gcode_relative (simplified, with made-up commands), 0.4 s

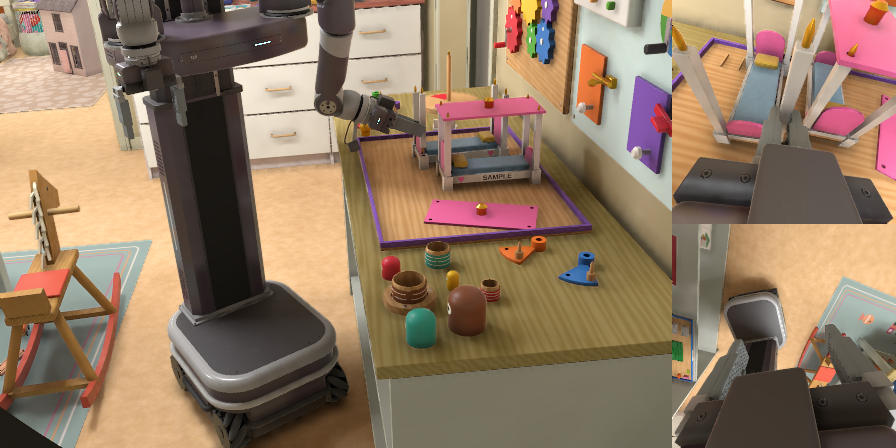R 323 -258 253, 0 0 -100, 0 -100 0, 94. L 362 342 108, 42 81 -42, 89 -46 0, 11. Base. Camera 1602 -646 667, -77 46 -45, 54 84 -7

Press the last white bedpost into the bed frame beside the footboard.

T2 G91 G1 X0.6 Y1.4 Z-0.8 A0.0 B0.0 C0.0 S0.0
